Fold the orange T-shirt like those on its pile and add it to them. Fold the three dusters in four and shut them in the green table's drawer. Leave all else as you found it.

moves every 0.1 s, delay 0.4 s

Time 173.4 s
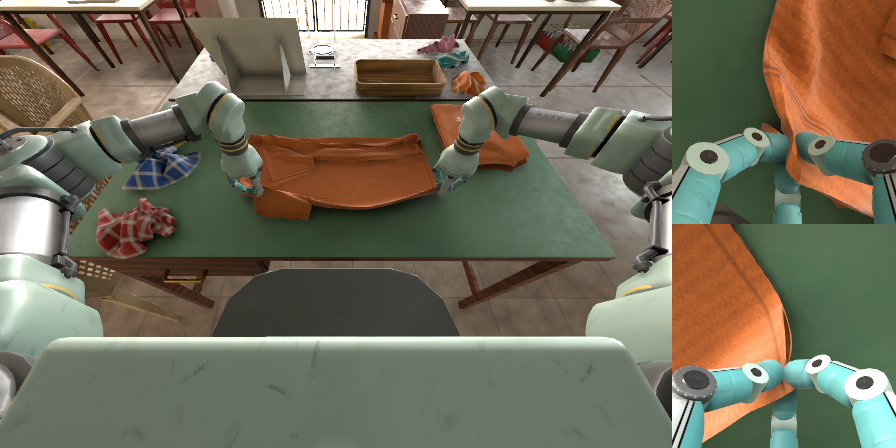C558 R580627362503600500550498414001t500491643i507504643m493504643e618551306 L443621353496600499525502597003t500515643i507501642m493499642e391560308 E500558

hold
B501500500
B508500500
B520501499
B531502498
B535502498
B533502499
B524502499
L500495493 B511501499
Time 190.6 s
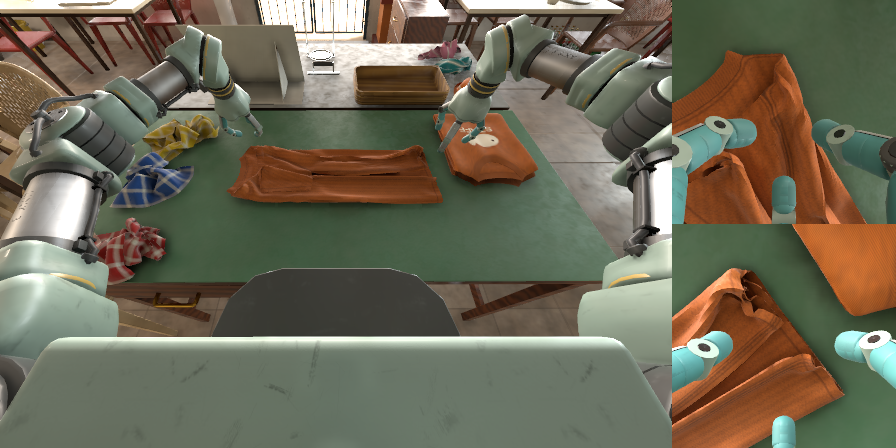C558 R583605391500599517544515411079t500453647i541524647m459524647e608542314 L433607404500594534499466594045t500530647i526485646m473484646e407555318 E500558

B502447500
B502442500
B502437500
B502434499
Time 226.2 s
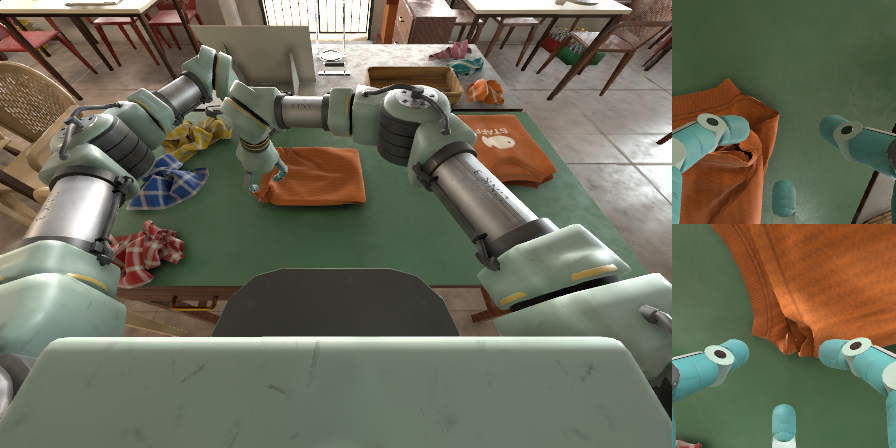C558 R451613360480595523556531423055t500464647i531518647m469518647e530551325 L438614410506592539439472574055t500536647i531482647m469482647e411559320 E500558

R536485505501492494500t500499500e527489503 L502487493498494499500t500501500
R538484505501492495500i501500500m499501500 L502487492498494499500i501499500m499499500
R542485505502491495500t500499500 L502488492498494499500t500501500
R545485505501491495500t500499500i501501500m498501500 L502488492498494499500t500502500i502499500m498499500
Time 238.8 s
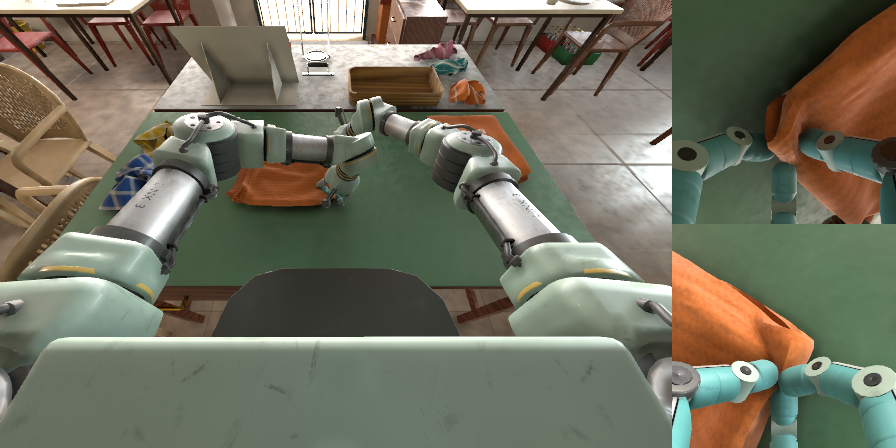C558 R497635406457584534590543506000t500487639i505502635m495503636e559570327 L500636365478593531402479494012t500518643i511494641m490494641e447563327 E500558

R498501498t500511497i493497500m508496499 L498500499t500491496i489507494m512507494
R498501497t500508497i497500501m504498500 L498500499t500490495i488507493m512507493
R498500497t500501500i503503503m497502503 L498501499t500489495i489507493m512507493
R498500497t500496501i508505504m492504504 Lt500483491i483511487m517511487
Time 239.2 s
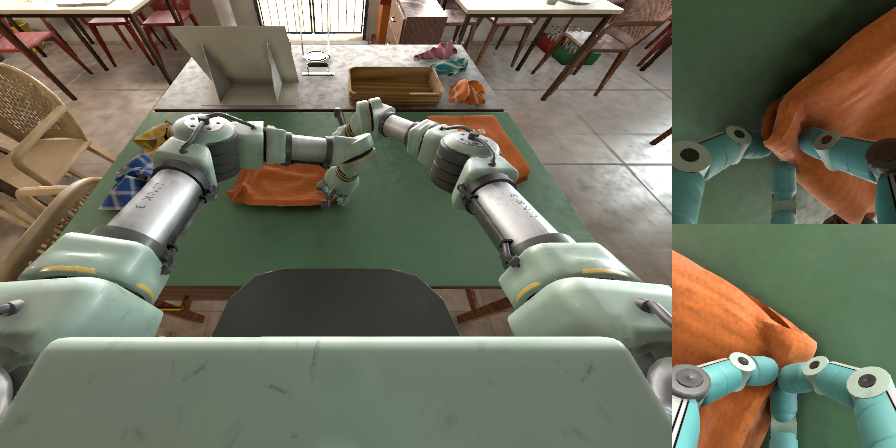C558 R497636406457584534590543506000t500487643i505502638m495503639e558570327 L499637365478593531402479494015t500518645i512492644m488493644e447563327 E500558

R498501497t500498502i507504504m493503504 L498501499t500479488i479513483m521513482
R498501497t500498502i506504504m493502504 Lt500477486i477515480m524515479
R498501497t500504499i497498499m501498500 L498501499t500477486i476516479m525515478
R498501498t500515492i483490489m514491491 Lt500476485m526515477
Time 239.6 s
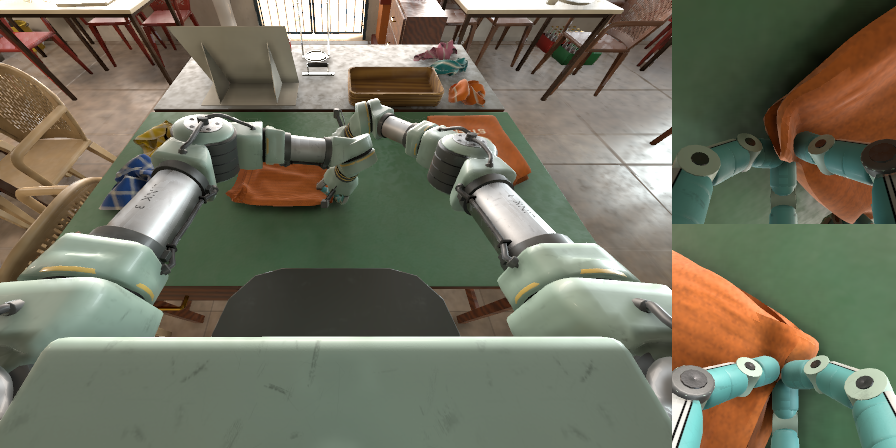C558 R496636406457584534590543506003t500488645i507504643m493505643e557571327 L499637365478593531402479494003t500515643i505495641m494496641e447564327 E500558

R498501498t500524485i471483477m525485480 L498501499i476516478
R498500498t500523485i474485478m525485479 Lm526516477
Rt500522487i479487483m522485482
Rt500524484i476486479m525484478
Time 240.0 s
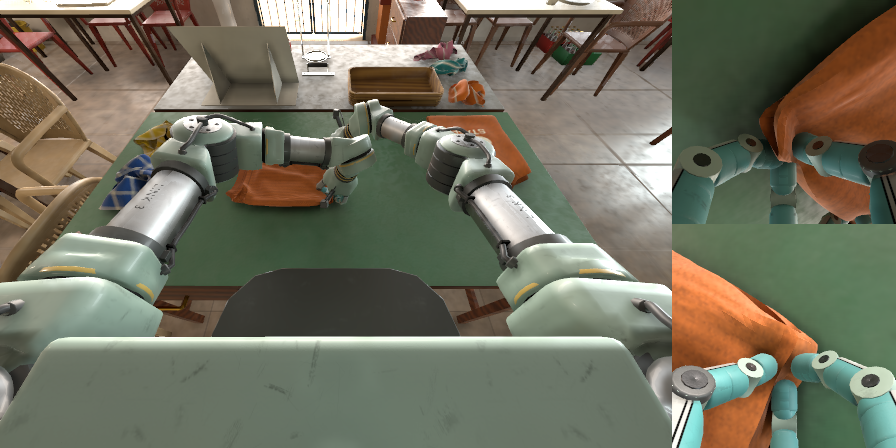C558 R496637406457584534590543506008t500487646i511506646m492505644e556571327 L498637365478593531402479494002t500514643i505495641m494496642e446564327 E500558

Rt500526483i474484477m527483475 Lm526516476
R499500498t500526482i474484476m527482474
Ri474484475
hold
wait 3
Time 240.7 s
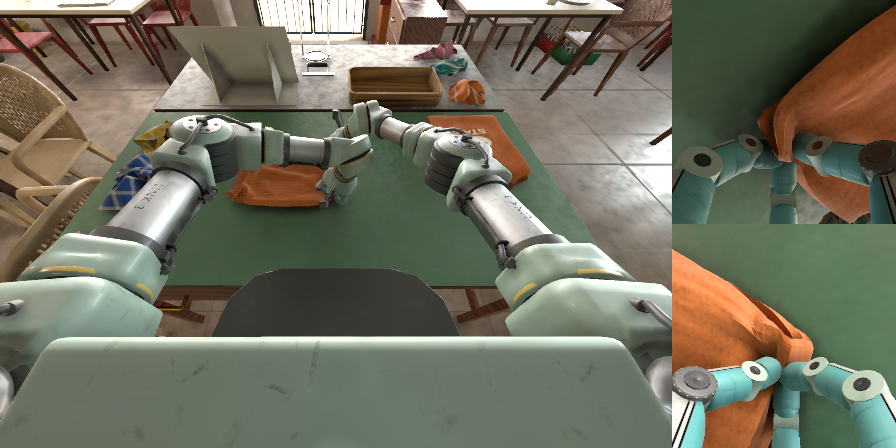C558 R495637407457584534590544506000t500489645i505504642m495505643e555571327 L498638365478593531402479494002t500513643i505495641m495496642e446564327 E500558

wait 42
R500497498 L498498498
R499494498 L498495498
R499489498 L498490499
R499485497 L498486499
R500482497 L498482499
R500481497 L498481498
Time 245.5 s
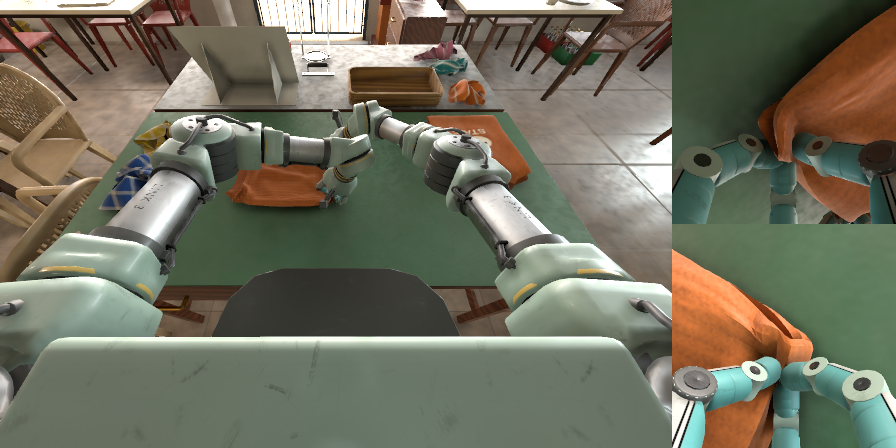C558 R495637407457584534590544506000t500489645i505503642m495505643e555572327 L498637365478593531402479494002t500513643i505495641m495496642e446564327 E500558

R500483498 L499483499
R499486498 L499487499
R500491498 L499491499
hold
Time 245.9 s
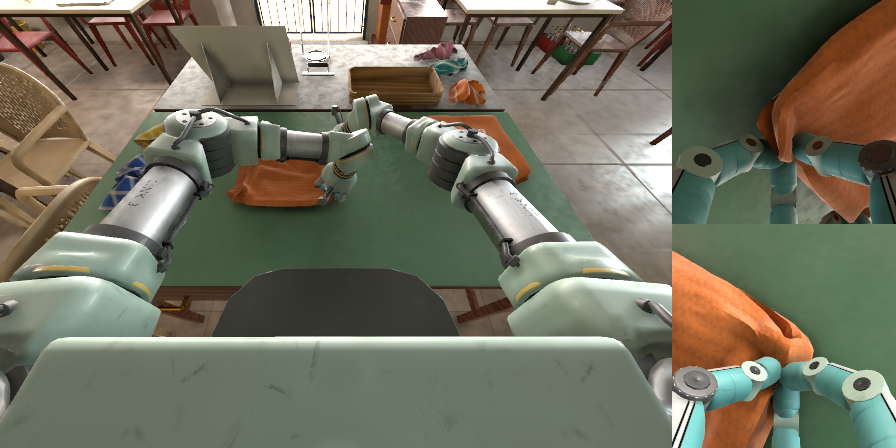C558 R495633406457584534590543506000t500489645i505503642m495505643e557569327 L497633365478593531402479494001t500513643i505495641m495497642e445561327 E500558

hold
hold
hold
R500498498500500501500 L500498499
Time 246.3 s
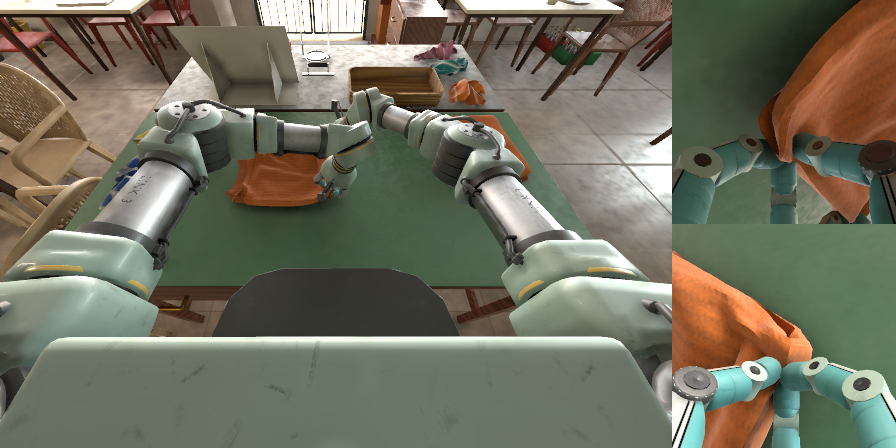C558 R495629406457584534590543506000t500489645i505503642m495505643e558567328 L497630365478593531402479494001t500513644i505495641m495497642e444558328 E500558

R500498498500501502500t500525483i475485477m526483476
R501499497499501502500t500523485i477486480m524484479 L500497499
R501499497499502502500t500522486i478487481m523485480
R501499497499502503500t500517490i484490488m517488487 L500496499
R501499497499502503500t500504498i498499499m502497498 L500496498
R501499497499501503500t500495501i509505504m491503503 L500496499
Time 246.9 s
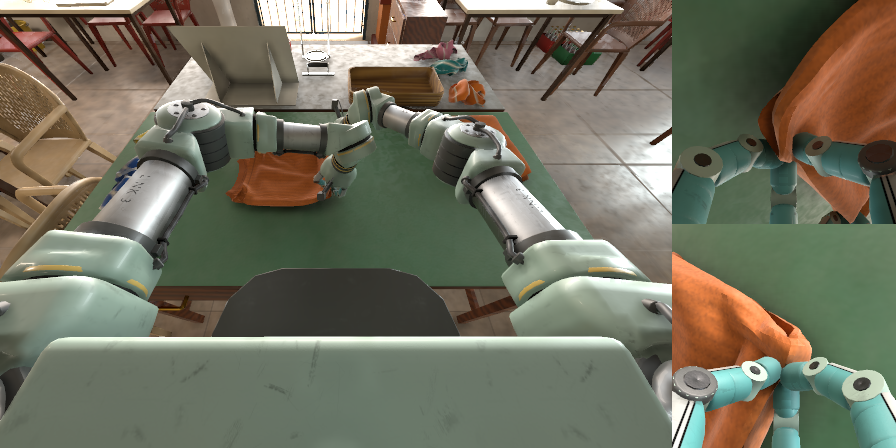C558 R495629406457584534590544506000t500489645i505503642m495505643e558567328 L497629365478593531402479494001t500513644i505495641m495497642e444558328 E500558

R501499498499501503500t500492502i512506505m489505504 L500496499
R501500498499502503500t500490502i515508505m486506504 L500496499
R501500498499502503500t500494501i508504502m492504502
R501499497499502503500t500495500i505503500m494503500 L500496499
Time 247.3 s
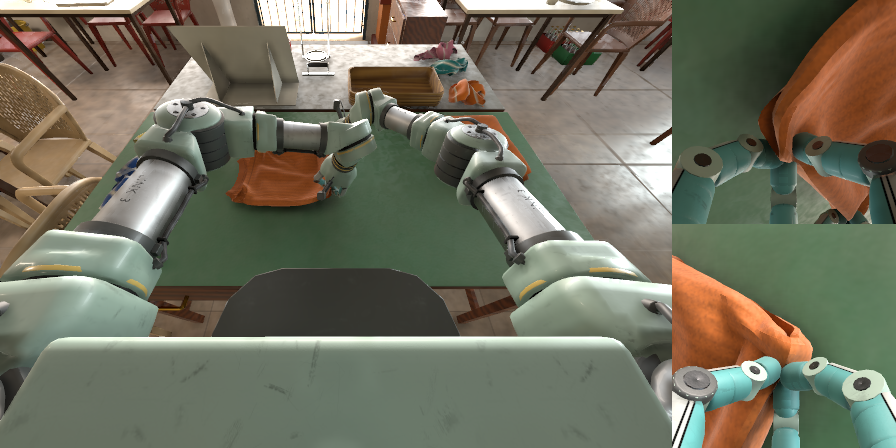C558 R495629406455583534588547503001t500489645i505503642m494505643e559567327 L497629365478593531402479494001t500513644i505495641m495497642e444558328 E500558

R501499497499502503500m498501500
R502499498499502503500t500495500i504502500m496502500 L500496499
R502499498499502503500 L500496498
R501499498500501503500t500495500i505503500m495503500
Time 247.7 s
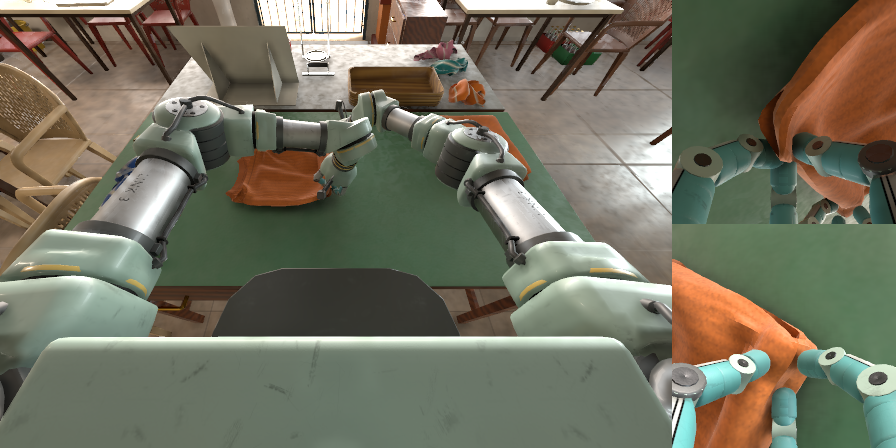C558 R495630406453582533587550501025t500479647i518510647m482510647e560568327 L497628365478593531402479494001t500513644i505495641m495497642e444557328 E500558

R501499497500501503500t500497500i503502500m497502500 L499496499
R501499497499501503500t500495500i505503500m495503500 L499496499
R501499497499502503500t500497500i503502500m497502500 L499496499
R501499498499502503500t500494500i505503500m495503500 L500496499
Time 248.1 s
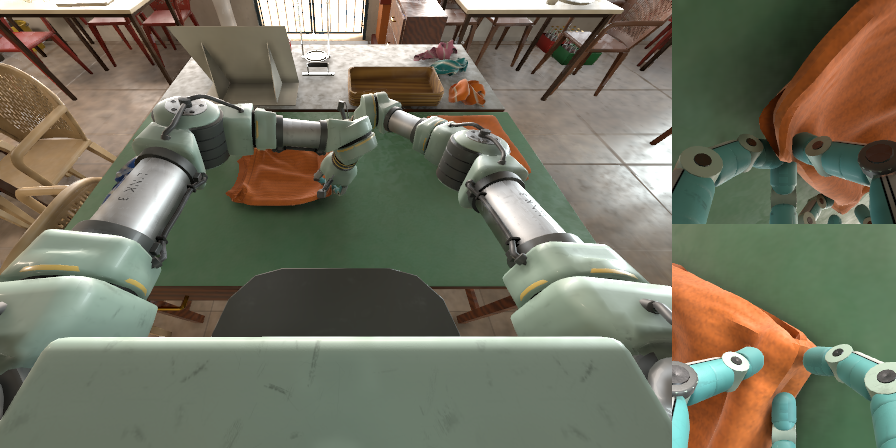C558 R496630406451580533585553499033t500475647i521512647m479512647e561569327 L497627365478593531402479494001t500513644i505495641m495497642e444557328 E500558

R501499498499502503500t500497500i503502500m497502500 L500496499
R501499498499502503500t500494500i505503500m494503500 L500496499
R501499498499502503500t500497500i503502500m496502500 L500496499
R501499497499502503500t500494500i505503500m494503500
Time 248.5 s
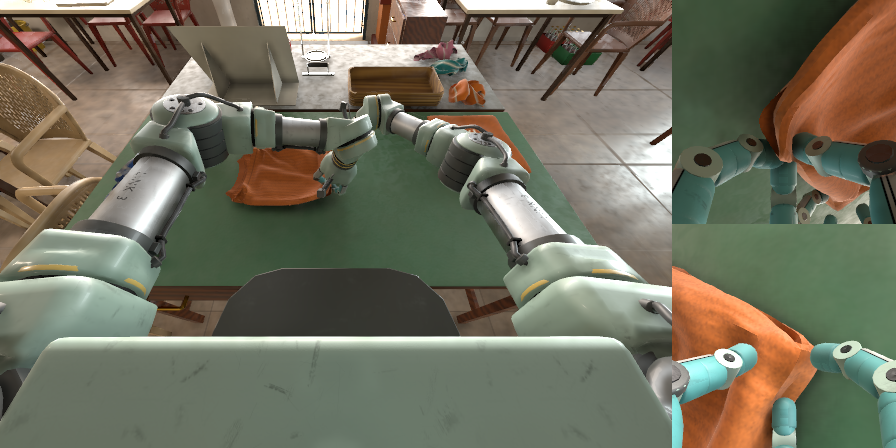C558 R496630406448579533583555497044t500470647i526515647m474515647e562571326 L497626365478593531402479494001t500513644i505495641m495497642e444556328 E500558

R501499497499501503500t500497500i503502500m497502500 L500496498
R501499497499501503500t500496500i504502500m496502500
hold
L499498499
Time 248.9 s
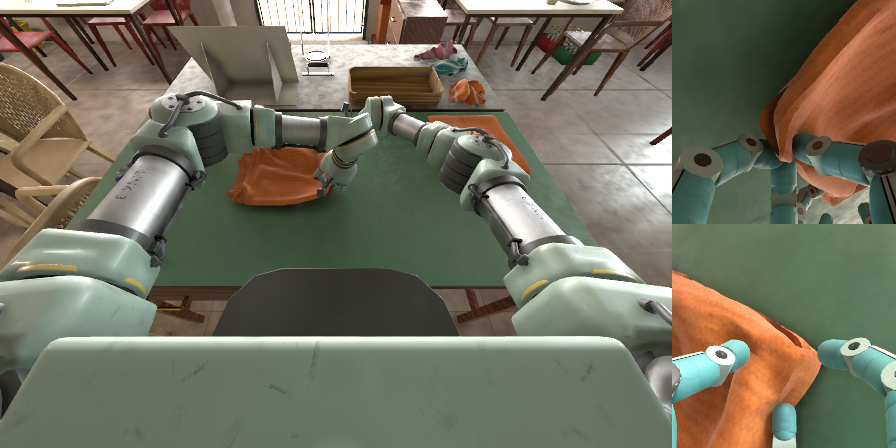C558 R496631406446577533581559494055t500464647i531518647m469518647e563572326 L497626365478593531402479494001t500513644i505495641m495497642e444555328 E500558

L499498499
hold
hold
hold
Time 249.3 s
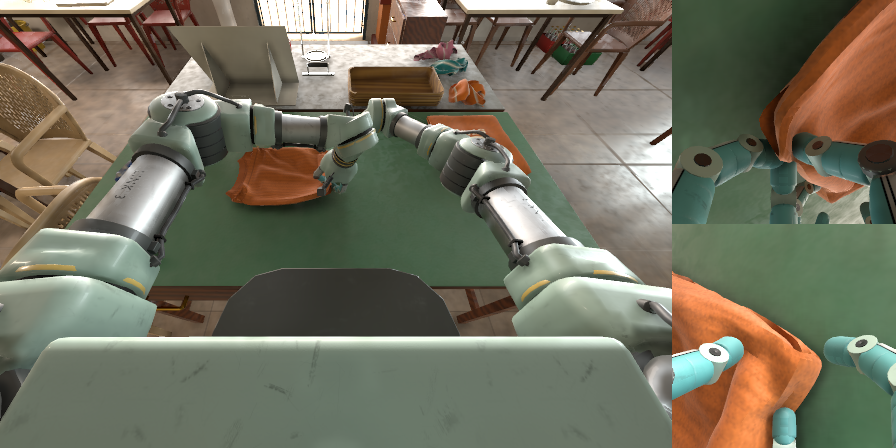C558 R497631406444576533579561493063t500460647i534520647m466520647e564573326 L497625365478593531402479494001t500514644i505495641m495497642e444555328 E500558

R502500497
R503502496
R504504495
R503505495
R500505494
R496504494
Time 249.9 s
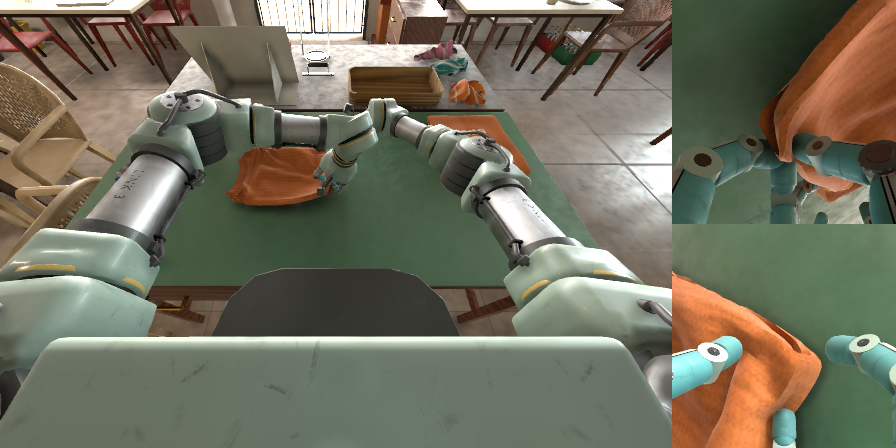C558 R497631406444576533579561493064t500459647i535520647m465520647e564573326 L497625365478593531402479494001t500514644i505495641m495497642e444555328 E500558

R492502495m499501500
R490500496
R489499497m497502501
R488499498
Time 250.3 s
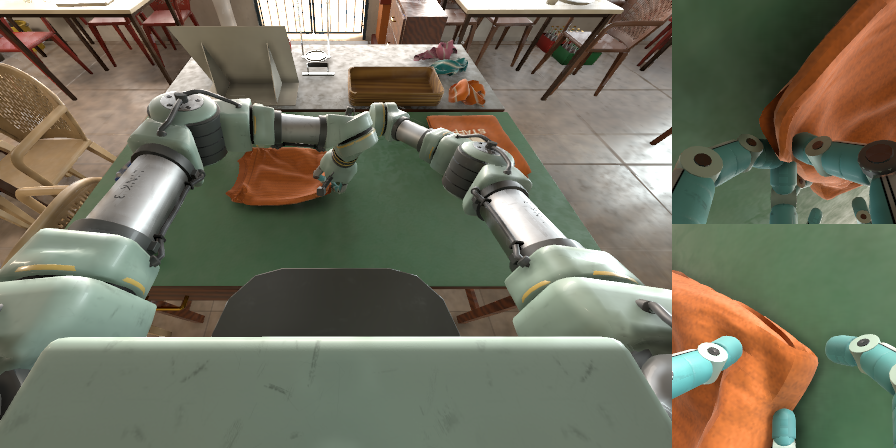C558 R498633405444576533579561492064t500459647i535520647m466520646e565574325 L497625365478593531402479494001t500514644i505495641m495497642e444555328 E500558

R488499498
R488499498m496502501
R490499498
R491499498m496503501
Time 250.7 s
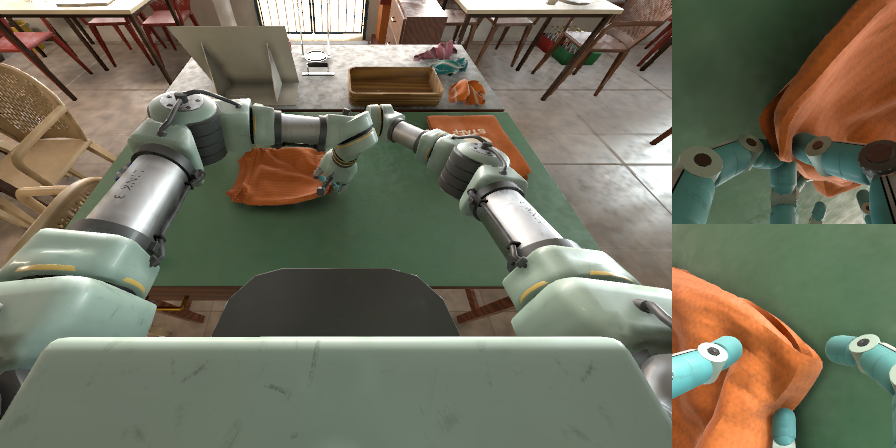C558 R495634405444576533579561493064t500459647i535520647m466519646e564574325 L497625365478593531402479494001t500514644i505495641m495497642e444555328 E500558

hold
hold
Rm496503501
Rm496504501
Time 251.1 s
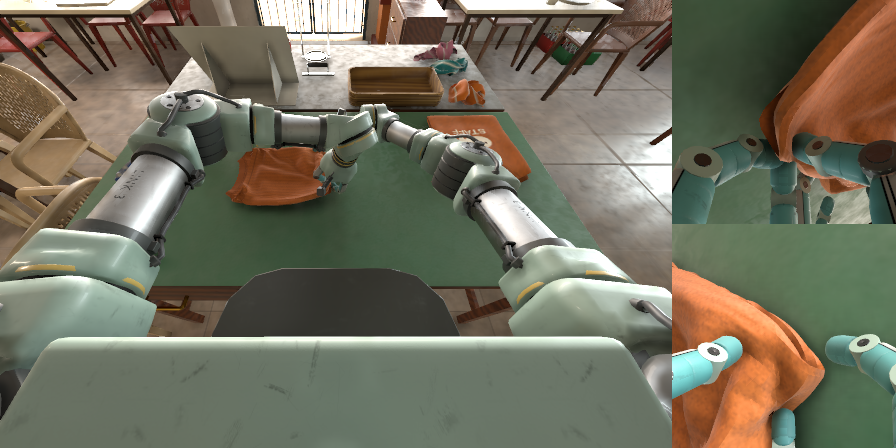C558 R491634405444576533579561492064t500459647i535520647m466519646e560574326 L497625365478593531402479494001t500514644i505495641m495497642e444555328 E500558

hold
Rm495504501
hold
Rt500503499i496498499m502499500
R499500498t500508498i490494497m509495498
Rt500502500i497498500m503499500
R499500498t500511498i486492496m514492496
R499499498t500501501i500500501m500500501
R499500498t500508498i490494497m510494497
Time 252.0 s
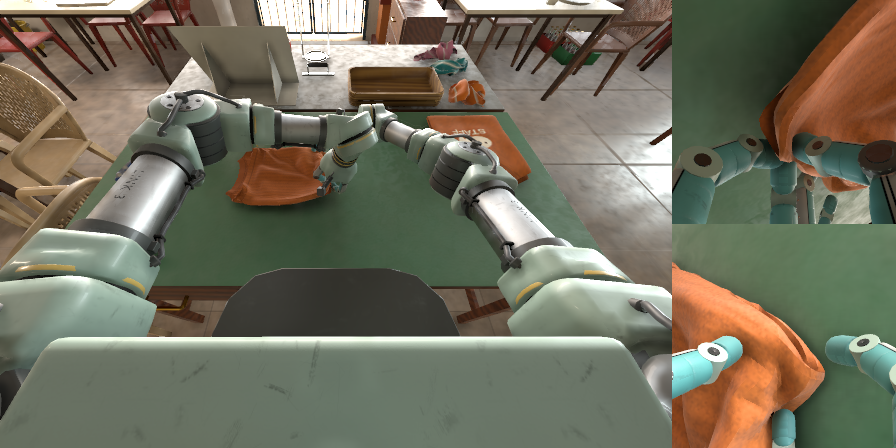C558 R490634405444576533579561492064t500460647i535520647m465520646e559574326 L497625365478593531402479494001t500514644i505495641m495497642e444555328 E500558

Rt500518494i479488491m522488491
Rt500525489i470483483m530483483
R500499497t500524489i473485483m527484483
R500500497t500512496i487493494m513493494
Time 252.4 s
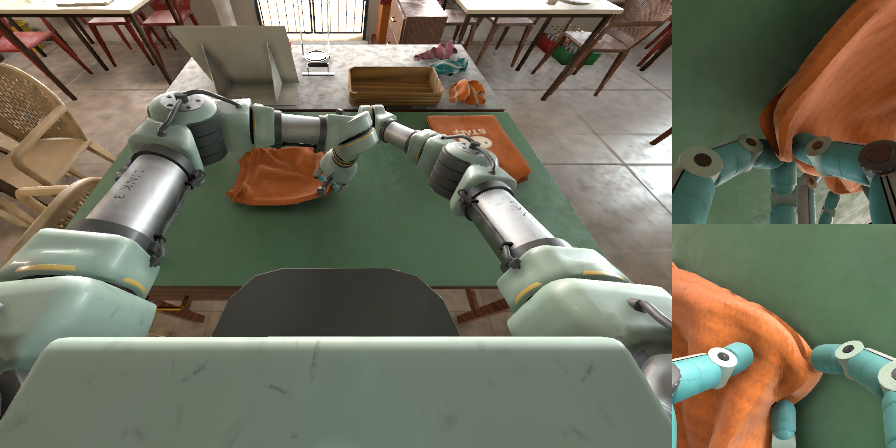C558 R490634405444576533579561492042t500469645i524514645m475514644e559575325 L497625365478593531402479494001t500514644i505495641m495497642e444555328 E500558

Rt500508499i490496497m510496497
R500500497t500500502i499501502m501501502
Rt500489505i515510508m486510508
R499500498t500488504i517512508m483512508
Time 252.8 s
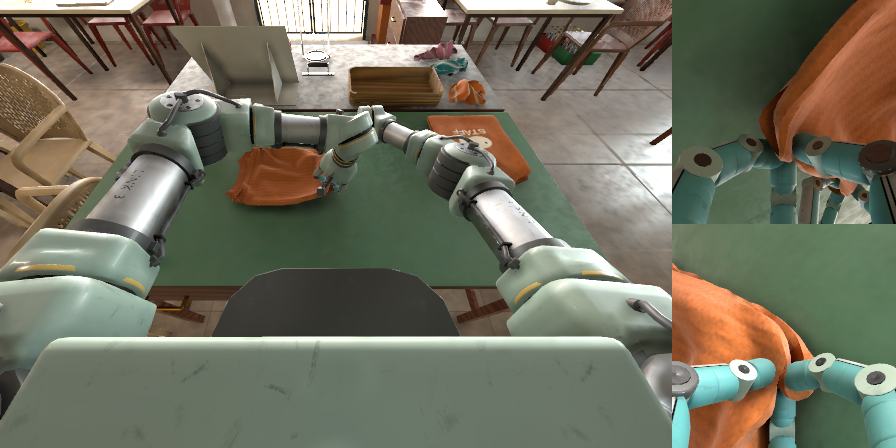C558 R490635405444576533579561493006t500485640i508503637m491503637e559575325 L497625365478593531402479494001t500514644i505495641m495497642e444555328 E500558

R500500498t500492504i514510507m485510508
Rt500501500i502502501m491506504
R500501497t500508498i493496497m502499499
R500502497t500518493i479487489m517491491
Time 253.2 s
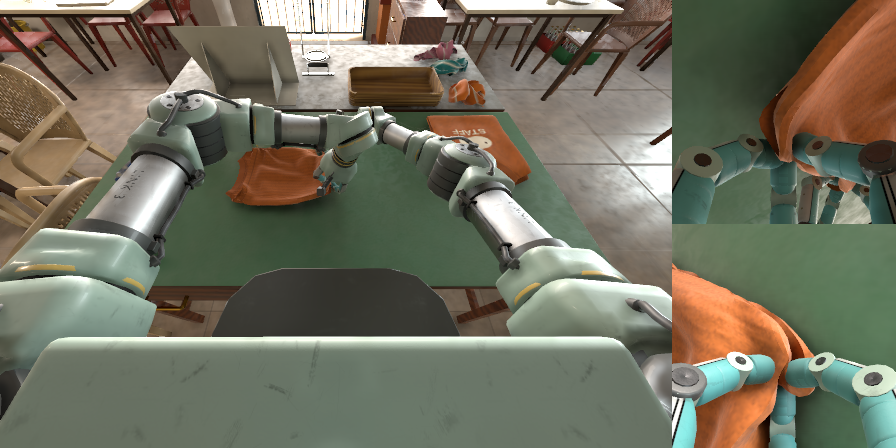C558 R490635405444576533579561493011t500483644i511506642m489506642e558575325 L497625365478593531402479494001t500514644i505495641m495497642e444555328 E500558

R500503497t500525487i470482480m529484481
Rt500527484i468481475m532482475
R500500497i476486481m526485480
R500500497t500521487m525485480
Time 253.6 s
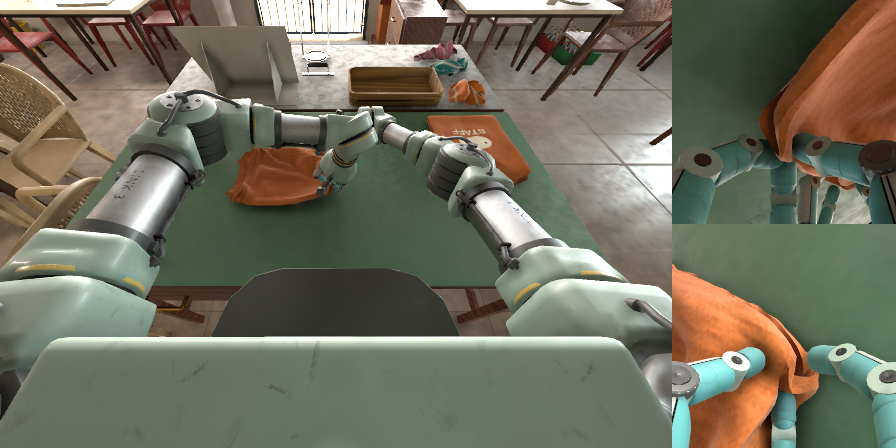C558 R490635405444576533579561493030t500478646i521513647m480511647e558575325 L497625365478593531402479494001t500514644i505495641m495497642e444555328 E500558

Rm526485479
R500501498t500522486i476486480
hold
hold
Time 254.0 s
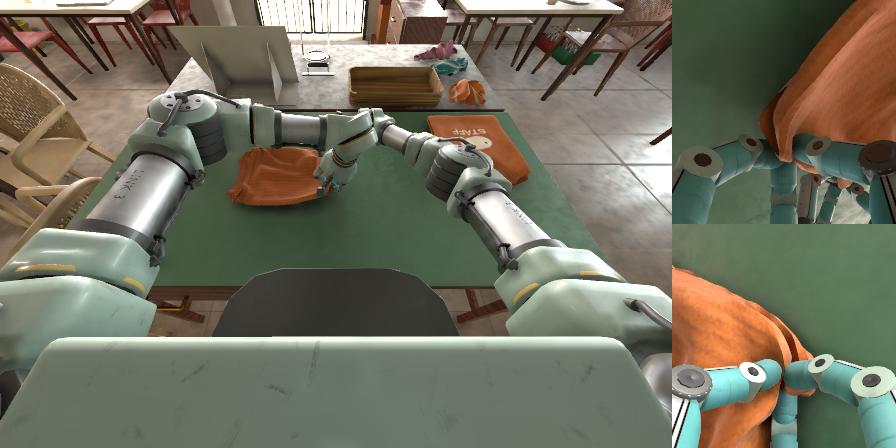C558 R490636405444576533579561493004t500490642i508504640m491505641e558576325 L497625365478593531402479494001t500514644i505495641m495497642e444555328 E500558

hold
hold
hold
hold
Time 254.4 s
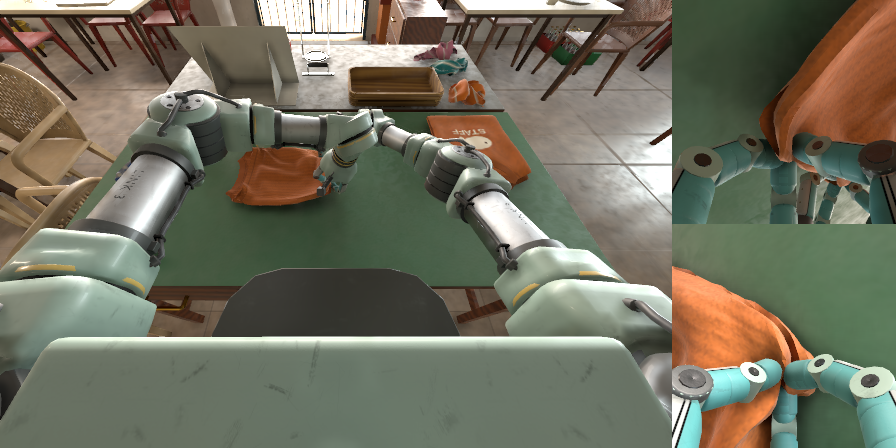C558 R490637405444576533579561493004t500490642i508504641m491505642e557576325 L497625365478593531402479494001t500514644i505495641m495497642e444555328 E500558

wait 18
R501495498
R503489499 L500498499
R504481500 L499496499
R504474501 L498495499
R503470501 L497493498
R502468501 L496491498
R501468501501500497500 L495489498500500498500
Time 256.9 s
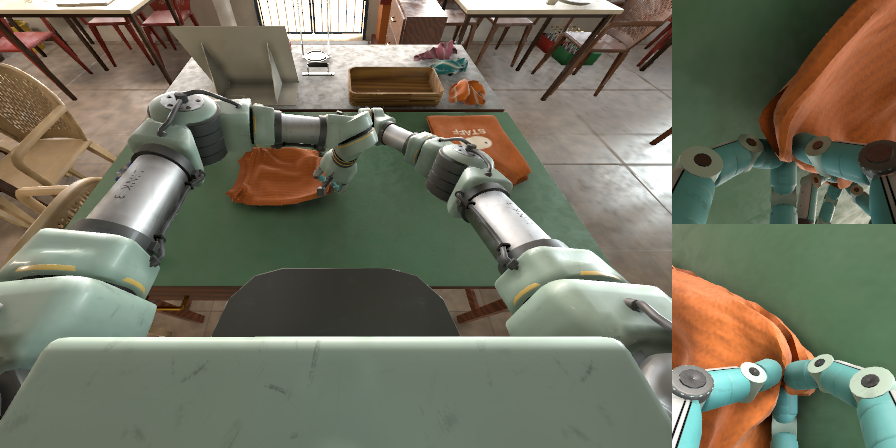C558 R490635405444576533579561492003t500490643i508504641m491505642e558576325 L497625365478593531402479494001t500514644i505495641m495497642e444555328 E500558

R499468501501500494500 L494487499500500497500
R496469500501499491500 L492485499501500495500
R493469500501498489500t500522486 L489481499501500495500
R490469500501498488500 L487477498500500494500
